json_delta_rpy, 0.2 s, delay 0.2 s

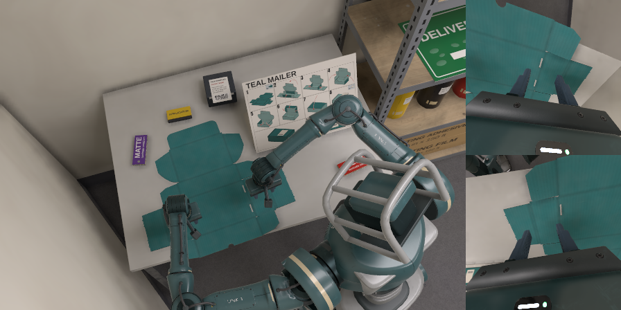R 392 94 906, 4 -2 -100, 26 96 -1, 51. L 464 369 907, 6 0 -100, 27 96 2, 50. Base. Camera -62 430 2324, 40 -21 -89, -60 -80 -8

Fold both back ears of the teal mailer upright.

{"right": {"position": {"x": 28.4, "y": -29.5, "z": -14.6}, "rotation": {"roll": -0.3, "pitch": -1.8, "yaw": 0.0}}, "left": {"position": {"x": 39.3, "y": 11.9, "z": -15.0}, "rotation": {"roll": -0.7, "pitch": -2.0, "yaw": 0.0}}}
